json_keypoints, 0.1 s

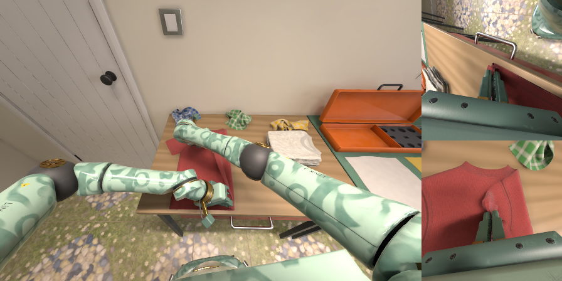R 629 -63 812, 41 -45 -79, -12 -89 45, 4. L 317 -98 813, -8 -64 -76, 11 76 -64, 4. Base. Head -8 48. Camera 154 -11 1348, 66 -9 -74, -14 -99 0
{"right": {"points": [579.7, -8.5, 907.3, 630.4, -52.1, 806.9, 627.5, -73.7, 817.8]}, "left": {"points": [326.9, -21.3, 904.9, 318.0, -88.9, 805.4, 315.3, -107.1, 820.9]}, "base": [0.0, 0.0, 0.000], "head": [-0.139, 0.837]}

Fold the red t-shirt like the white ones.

{"right": {"points": [580.2, -8.6, 906.7, 631.2, -50.0, 805.2, 627.7, -76.0, 818.3]}, "left": {"points": [327.4, -21.3, 904.4, 318.8, -87.0, 803.3, 315.5, -109.0, 822.1]}}
